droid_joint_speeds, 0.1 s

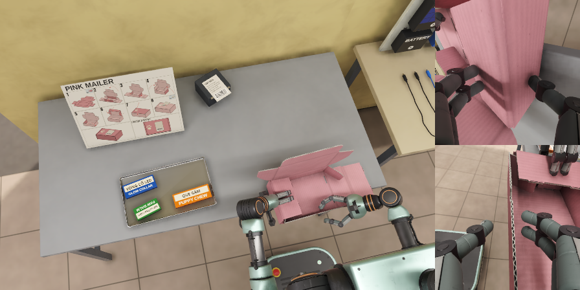R joints -21 -5 110 53 -87 -15, 310 -20 863, 6 84 -54, 97 7 21, 37, tips 0 -28 145, 12 26 146, -12 26 146. L joints -11 10 111 47 -82 -87, 404 138 864, 22 -61 -76, 9 79 -61, 61, tips 0 36 145, 12 -45 146, -12 -39 146. Torso joints 788. Base. Camera 145 444 2185, 37 -9 -93, -21 -98 1

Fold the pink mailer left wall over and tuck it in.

[0.00, -0.01, 0.00, -0.01, 0.00, 0.00, 0.72, 0.000, 0.018, 0.000, 0.000, -0.012, 0.000, 0.000, -0.020, 0.000, 0.00, 0.01, 0.00, 0.01, 0.00, 0.00, 0.64, 0.000, 0.000, 0.000, 0.000, 0.000, 0.000, 0.000, 0.000, 0.000, 0.000, 0.000, 0.000, 0.00]
